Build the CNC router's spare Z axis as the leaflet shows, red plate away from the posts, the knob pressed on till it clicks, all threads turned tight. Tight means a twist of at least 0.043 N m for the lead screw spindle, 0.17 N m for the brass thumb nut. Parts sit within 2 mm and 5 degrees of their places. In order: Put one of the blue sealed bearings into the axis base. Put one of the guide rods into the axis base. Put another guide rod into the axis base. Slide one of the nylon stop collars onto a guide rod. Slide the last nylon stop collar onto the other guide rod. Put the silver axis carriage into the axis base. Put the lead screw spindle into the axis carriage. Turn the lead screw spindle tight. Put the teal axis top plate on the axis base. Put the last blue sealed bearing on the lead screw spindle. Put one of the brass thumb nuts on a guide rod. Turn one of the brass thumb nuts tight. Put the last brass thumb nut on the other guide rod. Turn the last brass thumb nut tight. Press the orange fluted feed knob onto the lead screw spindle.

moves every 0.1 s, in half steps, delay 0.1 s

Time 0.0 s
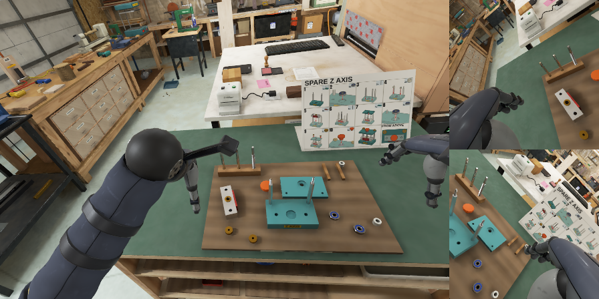C540 R586596323500600500484500599096t515488623i521606624m504606625r487607622l472604602e659586281 L471592329500600500516500401096t515512623i521394624m504394625r487393622l472396602e426583254

hold
R500496500 L500496500
R500490500e500490500 L500490500e500490500
R500478500e500478500 L500478500e500478500
R500468500e502468498 L500468498e500468500
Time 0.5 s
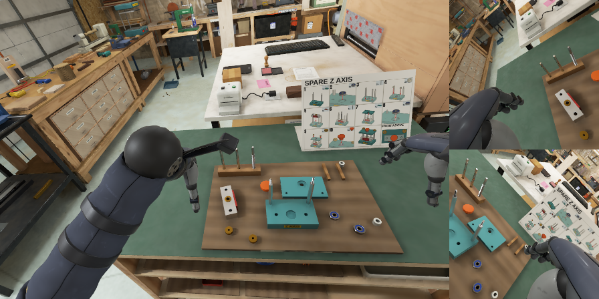C540 R586594324500600500484500599096t515488623i521606624m504606625r487607622l472604602e659584281 L471590329500600500516500401096t515512623i521394624m504394625r487393622l472396602e427580254

R500460498e500460498 L500460498e500460500
R500452498e500454500 L500452500e500452500
R500444500e498450502 L500444500e502448502
R500444500e498448504 L500444500e504450502
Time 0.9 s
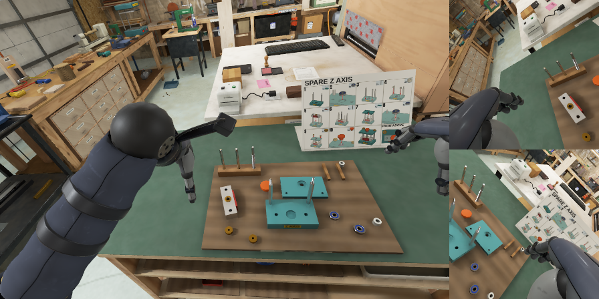C540 R586583323500600500484500599096t515488623i521606624m504606625r487607622l472604602e658574281 L471579329500600500517500401096t515512623i521394624m504394625r487393622l472396602e427570254

R500454500e500456502 L500454500e502458500
R500464500e500464500 L500464500e500464500
R500464500e500466500 L500464500e500464500
R500464500e500464500 L500464500e500462498
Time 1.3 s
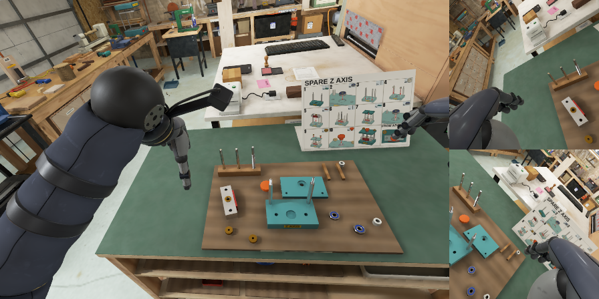C540 R586574324500600500484500599096t515488623i521606624m504606625r487607622l472604602e658565282 L471570329500600500517500401096t515512623i521394624m504394625r487393622l472396602e427562254

R500460498e500460500 L500460500e500460500
R500464498e500464500 L500464498e500464500
R500466500e500466500 L500466498e500466500
R500464500e500464500 L500464500e500466500
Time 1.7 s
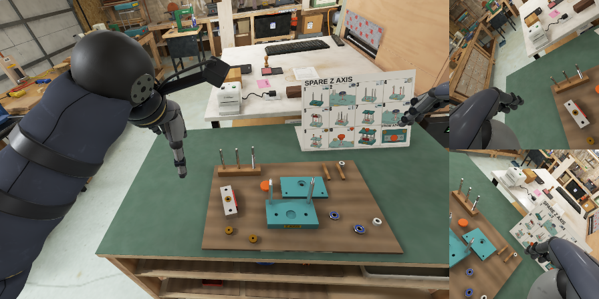C540 R586566323500600500484500599096t515488623i521606624m504606625r487607622l472604602e658557282 L471562329500600500516500401096t515512623i521394624m504394625r487393622l472396602e427554254

R500466500e500464500 L500466500e502464498
R500460500e500460500 L500460500e500460500
R500456500e500458500 L500458500e500458500
R500458500e500458500 L500458500e500458500
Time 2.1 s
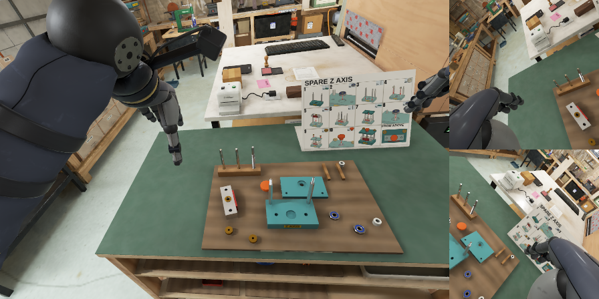C540 R586557324500600500484500599096t515488623i521606624m504606625r487607622l472604602e658549282 L471553329500600500517500401096t515512623i521394624m504394625r487393622l472396602e427545254

R500460500e500458500 L500458498e500458500
R500464500e500464500 L500464500e500462500
R500462500e500464500 L500462500e500462500
R500460498e500460500 L500460500e502458500
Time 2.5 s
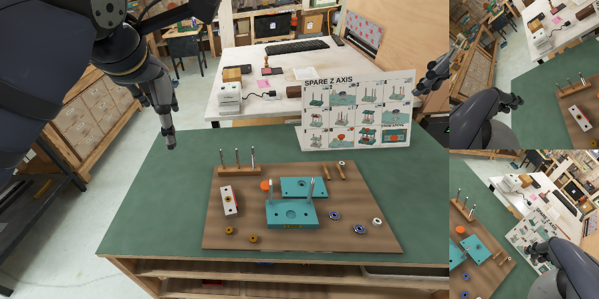C540 R586549324500600500484500599096t515488623i521606624m504606625r487607622l472604602e658540282 L471545329500600500517500401096t515512623i521394624m504394625r487393622l472396602e427537254

R500460498e502458498 L500458500e500460500
R500466500e502460496 L500464498e498462498
R500474500e504466496 L502474498e498468496
R500484500 L500486500e498480498
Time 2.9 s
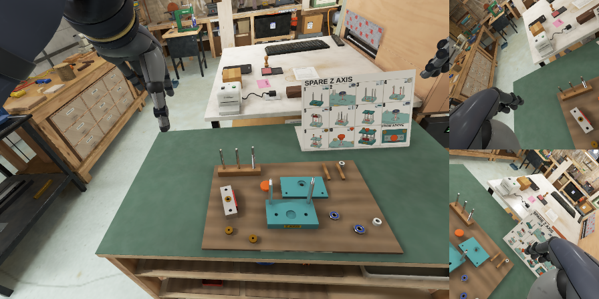C540 R586542323500600500484500599096t515488623i521606624m504606625r487607622l472604602e659532281 L471538329500600500516500401096t515512623i521394624m504394625r487393622l472396602e427528254

hold
hold
hold
hold
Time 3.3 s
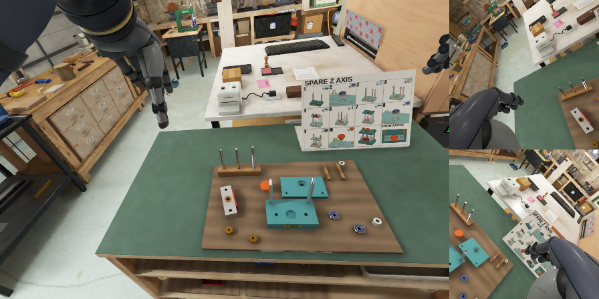C540 R586541324500600500484500599096t515488623i521606624m504606625r487607622l472604602e658531281 L471537329500600500516500401096t515512623i521394624m504394625r487393622l472396602e426528253

hold
B502500503
B509500514
B520501532
L494504506 B530501549
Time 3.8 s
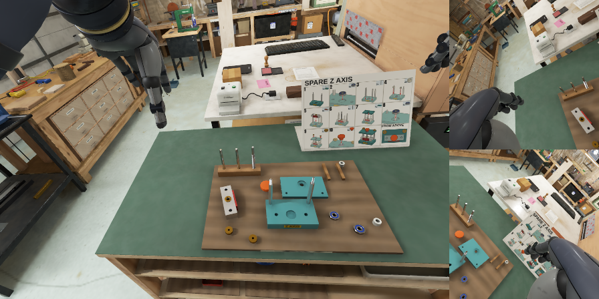C540 R583540326500600500481500598096t515488623i521606624m504606625r487607622l472604602e654531290 L468536328500600500519500402096t515512623i521394624m504394625r487393622l472396602e423528252

R489504513 L487508511 B537502558
R488504511 B539502561
B536502558
B530501547
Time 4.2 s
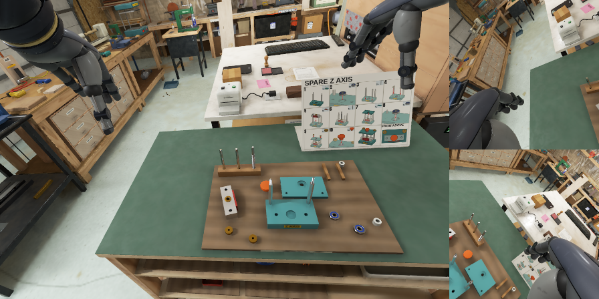C540 R554542347500600500464501593096t515488623i521606624m504606625r487607622l472604602e631531322 L440538329500600500536500407096t515512623i521394624m504394625r487393622l472396602e411528244

B520501532
B509500514
R511496493 L512494496
hold
